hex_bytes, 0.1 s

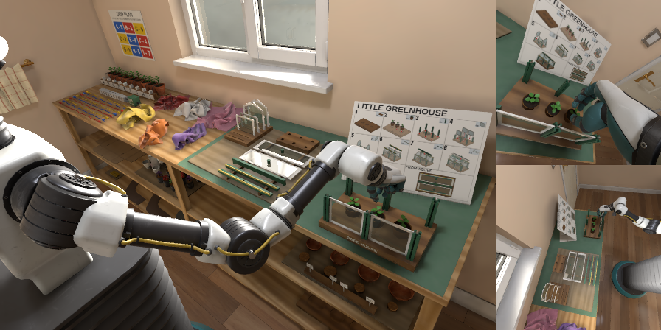R 287 606 648, 9 99 9, 78 -13 61, 13, tips 15 33 124, 23 60 125, 6 61 126, -10 40 66, -22 39 59. Base. Camera 1555, -7 58 81, 99 13 0

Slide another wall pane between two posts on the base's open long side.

7F27F67FC7FD807801DE580080080080080080080080080080080080080080080081F82681A
